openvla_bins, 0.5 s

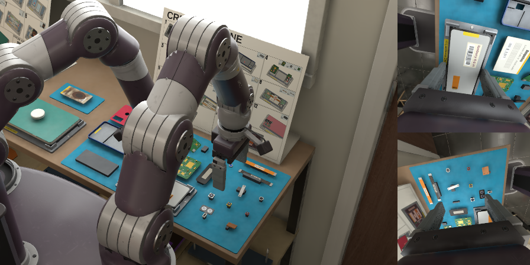R 74 89 1343, -1 73 68, -52 58 -63, 94. L -104 123 1411, 0 74 67, 54 -56 62, 81. Base. Camera 1066, 1 -74 -67

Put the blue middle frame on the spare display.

128 128 128 128 128 128 255 117 103 127 128 128 128 228 128 128 128
